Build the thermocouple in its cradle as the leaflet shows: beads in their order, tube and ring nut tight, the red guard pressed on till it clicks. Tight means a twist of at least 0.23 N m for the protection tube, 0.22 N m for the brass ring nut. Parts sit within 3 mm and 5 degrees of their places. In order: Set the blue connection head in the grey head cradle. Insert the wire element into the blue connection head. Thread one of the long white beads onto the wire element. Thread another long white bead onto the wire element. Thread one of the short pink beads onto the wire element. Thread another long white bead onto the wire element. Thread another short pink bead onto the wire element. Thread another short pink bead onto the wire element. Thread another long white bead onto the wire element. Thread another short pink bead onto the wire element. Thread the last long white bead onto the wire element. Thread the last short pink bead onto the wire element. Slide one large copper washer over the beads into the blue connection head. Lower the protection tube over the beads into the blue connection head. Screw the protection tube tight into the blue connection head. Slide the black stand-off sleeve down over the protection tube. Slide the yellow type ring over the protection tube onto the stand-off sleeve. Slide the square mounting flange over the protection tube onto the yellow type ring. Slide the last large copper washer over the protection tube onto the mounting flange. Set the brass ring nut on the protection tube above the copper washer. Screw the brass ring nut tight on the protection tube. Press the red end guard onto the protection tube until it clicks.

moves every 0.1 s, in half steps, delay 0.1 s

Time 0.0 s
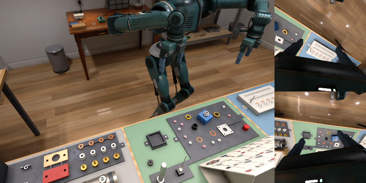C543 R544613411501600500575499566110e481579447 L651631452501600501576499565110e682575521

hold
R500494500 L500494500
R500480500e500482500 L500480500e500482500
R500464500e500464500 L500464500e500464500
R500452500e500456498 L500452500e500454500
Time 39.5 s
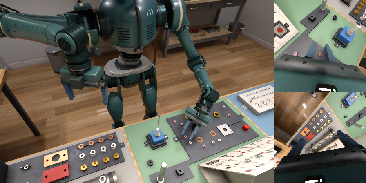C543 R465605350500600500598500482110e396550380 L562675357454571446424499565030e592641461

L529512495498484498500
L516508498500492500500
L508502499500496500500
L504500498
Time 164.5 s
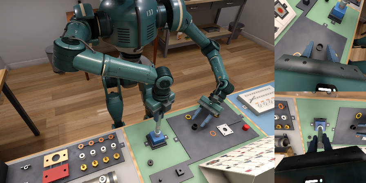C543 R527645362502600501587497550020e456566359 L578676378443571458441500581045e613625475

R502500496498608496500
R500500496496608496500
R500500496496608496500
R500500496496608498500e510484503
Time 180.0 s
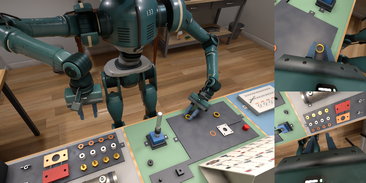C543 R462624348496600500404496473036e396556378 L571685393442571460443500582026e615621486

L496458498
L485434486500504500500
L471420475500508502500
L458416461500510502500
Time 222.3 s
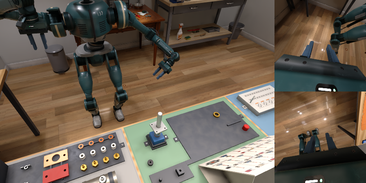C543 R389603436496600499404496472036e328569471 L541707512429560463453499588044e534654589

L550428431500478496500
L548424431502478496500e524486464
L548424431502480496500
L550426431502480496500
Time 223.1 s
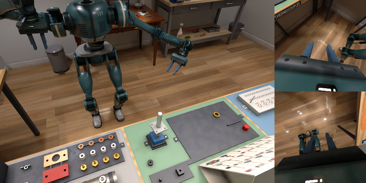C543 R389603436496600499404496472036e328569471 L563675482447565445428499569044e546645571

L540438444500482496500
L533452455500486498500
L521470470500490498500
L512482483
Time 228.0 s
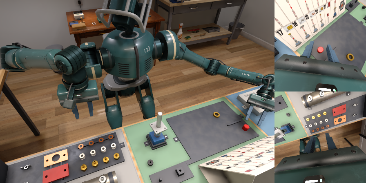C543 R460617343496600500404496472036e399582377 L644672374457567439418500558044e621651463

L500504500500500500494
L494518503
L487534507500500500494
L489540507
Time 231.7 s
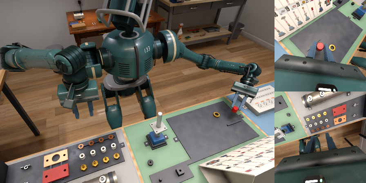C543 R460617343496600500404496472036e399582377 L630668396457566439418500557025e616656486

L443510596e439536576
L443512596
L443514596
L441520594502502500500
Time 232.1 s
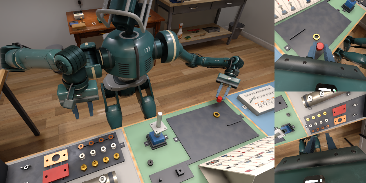C543 R460617343496600500404496472036e399582377 L618670417458567439418500557025e603664503

L442530590
L440542584502506504500e413508563
L437554577505510507500e421480574
L438566572513516510500e441472562
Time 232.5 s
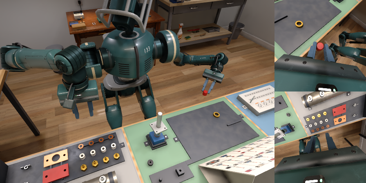C543 R460617343496600500404496472036e399582377 L605677436455567441419499559025e584670516

L436574565519522514500
L439582556520524516500
L444588548521524514500
L445592544521522514500
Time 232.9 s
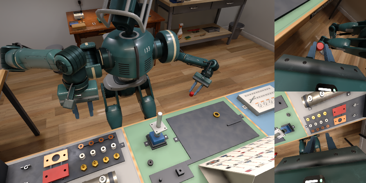C543 R460617343496600500404496472036e399582377 L592693449440568458431483570025e574665526

L447594540521522514500
L447594540521522514500
L449592541519522512500
L449590541519522512500
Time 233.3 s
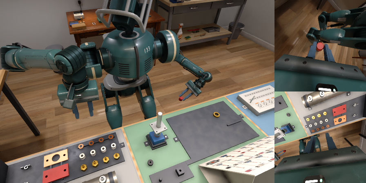C543 R460617343496600500404496472036e399582377 L580714458427565479446465576025e573665527

L449588539519524512500
L450586537519524514500e530508479
L452582537519522514500e533512475
L454574535517518510500e513520475
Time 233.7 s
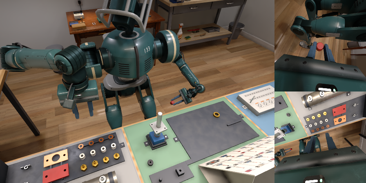C543 R460617343496600500404496472036e399582377 L568732467419558501465449578025e576667523

L453566529511512505500
L449564524
L447564524
L443564524
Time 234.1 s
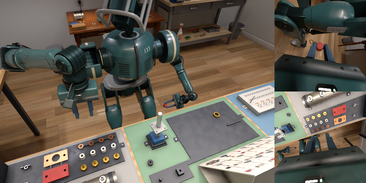C543 R460617343496600499404496472036e399582377 L557747473417554511473442577025e576671519

L441562524
L447554520e464518494
L456544517e469516492
L471528511
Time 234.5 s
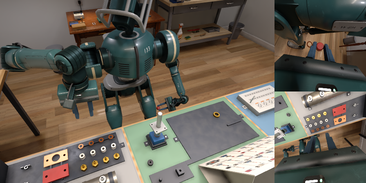C543 R460617343496600500404496472036e399582377 L545760478417554511473443577025e569675518

L483516506
L492508503
hold
hold
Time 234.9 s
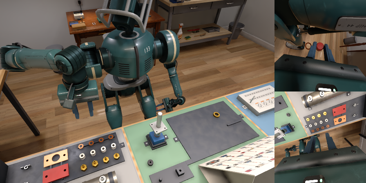C543 R460617343496600500404496472036e399582377 L542763479417554511473443577025e566677517

L500500500
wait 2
L501512492
L504522484
L504526480
L504524482
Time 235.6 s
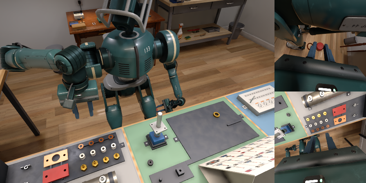C543 R460617343496600500404496472036e399582377 L542765477417554511473443577025e566678515

L503518488
L501512494
L500510498
L500508500
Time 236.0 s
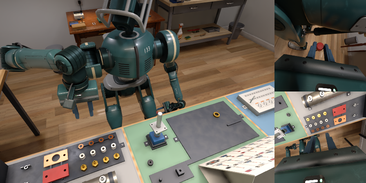C543 R460617343496600500404496472036e399582377 L542769475417554511473443577025e567681511

L500504500
L500502500
hold
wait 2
L502502496
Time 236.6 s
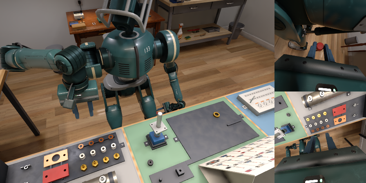C543 R460617343496600500404496472036e399582377 L542771475417554511473443577025e567682510

L507502491
L512502485
L516502484
L518502484
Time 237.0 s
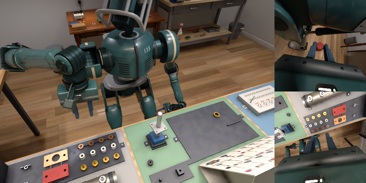C543 R460617343496600500404496472036e399582377 L543770473416554511473442577025e568683508

L518502484
L516502486
L513504489
L509504493
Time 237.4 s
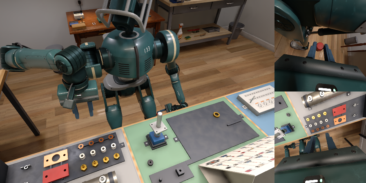C543 R460617343496600500404496472036e399582377 L546770470417554511473442577025e569683507

hold
hold
hold
hold
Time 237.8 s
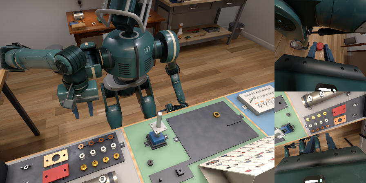C543 R460617343496600500404496472036e399582377 L547770470416553512473442577025e570684506

L511502491
L518502486e501506492
L520500482
L518500482
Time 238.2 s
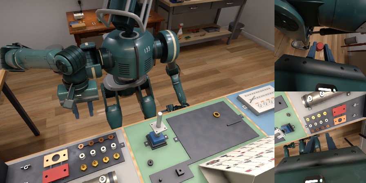C543 R460617343496600500404496472036e399582377 L549771468417554511473442577025e570684505

L520500484
L520500484
L520500484
L520500482
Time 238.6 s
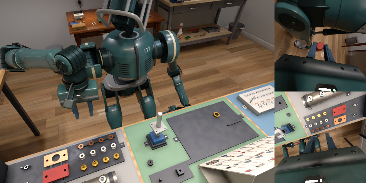C543 R460617343496600500404496472036e399582377 L553771465417555511473443577025e572685502

L520500482
L520500482
L520500484
L520500482
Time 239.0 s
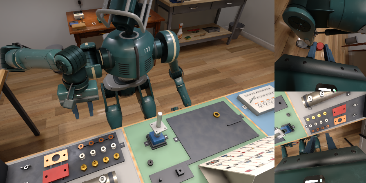C543 R460617343496600500404496472036e399582377 L558771461417554511473442577025e575686498

L518500486
L513500489
L509500495
L504500496
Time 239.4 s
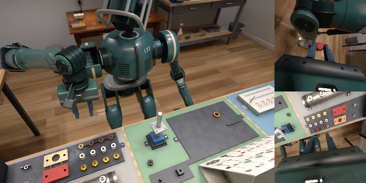C543 R460617343496600500404496472036e399582377 L561771458417554511473443577025e577686495

hold
hold
hold
L504500496
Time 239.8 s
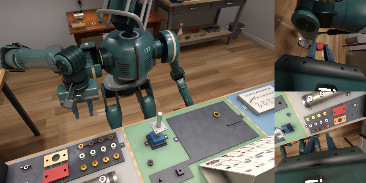C543 R460617343496600500404496472036e399582377 L561771458417554511473443577025e578687494

L509500495
L509500493
L509502495
L509502495
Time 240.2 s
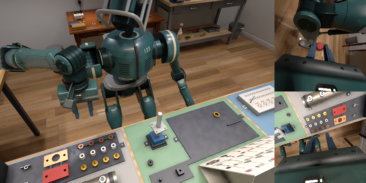C543 R460617343496600500404496472036e399582377 L563771457417554511473443577025e578687493

L509500495
L505500494
L502498498
L500494502
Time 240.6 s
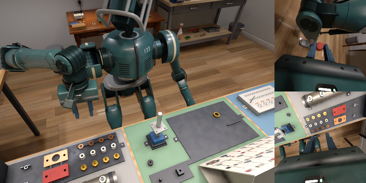C543 R460617343496600500404496472036e399582377 L564771456417554511473443577025e579687492

L499488506
L497480512e491494523
L496474518
L494472521
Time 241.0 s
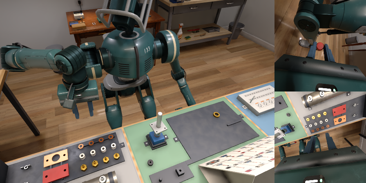C543 R460617343496600500404496472036e399582377 L564767457417555511473443577025e579686495

L495472524
L496480518
L499488510
L500494504
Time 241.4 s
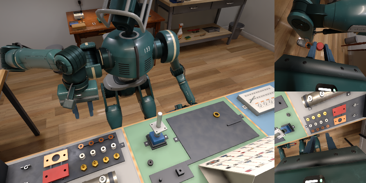C543 R460617343496600500404496472036e399582377 L563762461417555511473443577025e578683502

L500496502
hold
hold
hold
L510484501
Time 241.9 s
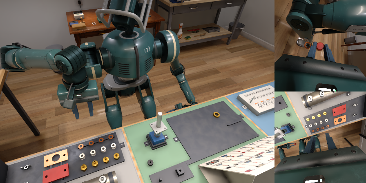C543 R460617343496600500404496472036e399582377 L563761462417554511473443577025e578682503

L520464502
L536438502
L548418503
L550408500e559444531
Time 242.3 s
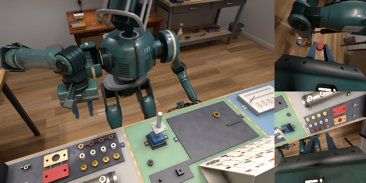C543 R460617343496600500404496472036e399582377 L568754462417555511472443577025e581679506

L549406497498500502500e567434530
L545406491492496499500
L542408487485492494500
L542406481479490490500
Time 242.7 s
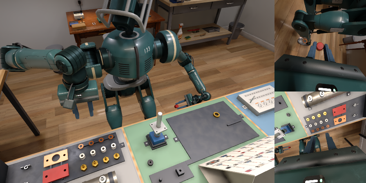C543 R460617343496600500404496472036e399582377 L579734462418556509471445578025e592667513

L543406477477490487500
L541404476475490487500e489472531
L541404476475490489500e485482525
L541402476477488489500e488486519
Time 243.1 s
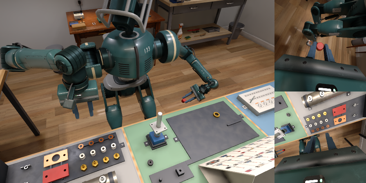C543 R460617343496600500404496472036e399582377 L588714457423564493461462584025e592658521

L541402474477488489500
L543402475477488487500
L543404475477488487500
L546408467473488487500
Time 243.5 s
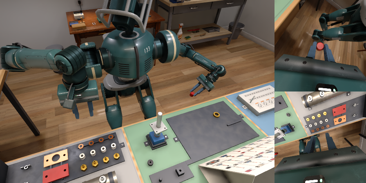C543 R460617343496600500404496472036e399582377 L597693452431568476451480585025e590655524

L549418455471488487500
L553434440481492492500
L557448426492496497500
L556468416
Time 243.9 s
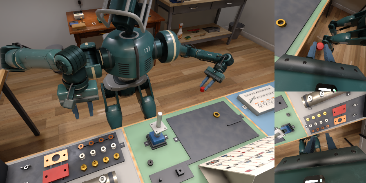C543 R460617343496600499404496472036e399582377 L607675442439568459444499583025e595655520

L552484409
L551496407e573444438
L551502407e567436437
L543518424e546456445
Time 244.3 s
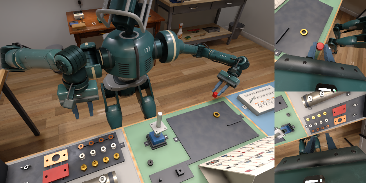C543 R460617343496600499404496472036e399582377 L619671423439568459444499583025e613645507

L530532447e531468457
L517544474498498498500e514484479
L507548493
L502538500500498500500
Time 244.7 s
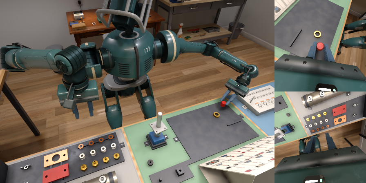C543 R460617343496600499404496472036e399582377 L625677411439568459444500583025e620637498

L500522500
L500510500
L500504500500500500513
L500502500
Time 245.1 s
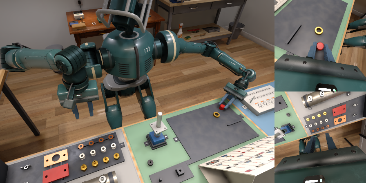C543 R460617343496600500404496472036e399582377 L625682411440568458443500582025e620638497

hold
hold
hold
hold
L504482502
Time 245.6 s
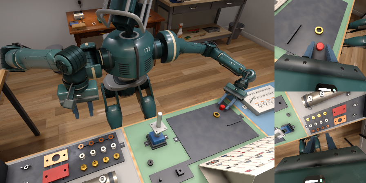C543 R460617343496600500404496472036e399582377 L625683411440568458443500582038e620638497

L509462509500500500480
L506452523
L498452540
L481468564500502500500
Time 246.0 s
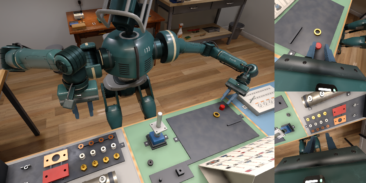C543 R460617343496600500404496472036e399582377 L627675414440568458443500582024e619639499

L464486587e445554558
L457496598e432554565
L454498602e429546562
L454498602e428524566
